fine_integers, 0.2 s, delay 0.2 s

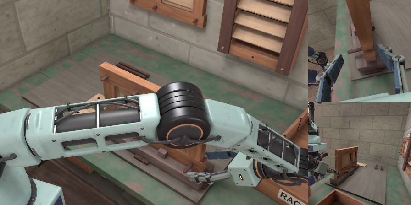R 400 -353 108, 26 78 -57, 95 -31 0, 88. Base. Camera -294 -431 878, 74 24 -62, 32 -95 2
39957,-35309,10774,-19360,-13957,-10080,8818,0,0,0

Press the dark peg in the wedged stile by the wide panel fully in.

41007,-32491,8757,-19379,-14025,-10116,7816,-1,2,-1
